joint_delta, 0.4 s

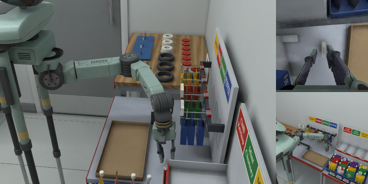R joints -21 93 87 90 92 85 24, 771 -250 71, 14 -10 -99, -99 4 -14, 30. Torso joints 614. Base. Camera 767 -1146 918, -11 85 -52, 99 12 0

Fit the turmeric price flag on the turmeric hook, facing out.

R525496551505547497470500 B500500500
